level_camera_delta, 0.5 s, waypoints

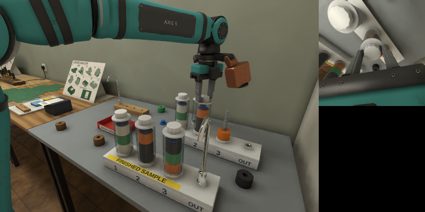R 167 190 565, 0 100 0, 88 0 47, 47. Camera 396, 0 37 93, 100 1 0

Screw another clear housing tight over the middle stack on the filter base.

R500500500500359500500
